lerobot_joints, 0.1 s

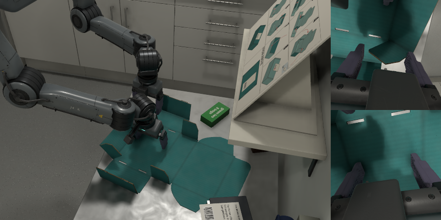R joints 16 -3 -26 62 -45 -64 -22, 430 23 18, 0 26 -96, 100 1 0, 94. L joints -5 -2 -10 96 -44 -94 -35, 363 117 75, -3 0 -100, -100 -1 3, 81. Torso joints 581. Base. Camera 879 -753 990, -33 65 -68, 89 46 1
{"right_j1.pos": 15.7, "right_j2.pos": -2.9, "right_j3.pos": -26.1, "right_j4.pos": 62.2, "right_j5.pos": -44.6, "right_j6.pos": -63.9, "right_j7.pos": -21.8, "right_grip.pos": 100, "left_j1.pos": -4.8, "left_j2.pos": -2.3, "left_j3.pos": -9.6, "left_j4.pos": 95.7, "left_j5.pos": -44.3, "left_j6.pos": -94.1, "left_j7.pos": -35.5, "left_grip.pos": 87, "t1.pos": 580.9, "forward.pos": 0.0, "left.pos": 0.0, "turn_left.pos": 0.0}

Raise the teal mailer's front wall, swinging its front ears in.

{"right_j1.pos": 15.4, "right_j2.pos": -2.0, "right_j3.pos": -27.7, "right_j4.pos": 61.3, "right_j5.pos": -42.8, "right_j6.pos": -61.9, "right_j7.pos": -22.8, "right_grip.pos": 100, "left_j1.pos": -1.0, "left_j2.pos": -2.5, "left_j3.pos": -9.6, "left_j4.pos": 93.0, "left_j5.pos": -43.7, "left_j6.pos": -93.6, "left_j7.pos": -35.8, "left_grip.pos": 85, "t1.pos": 579.3, "forward.pos": 0.1, "left.pos": 0.0, "turn_left.pos": 0.0}
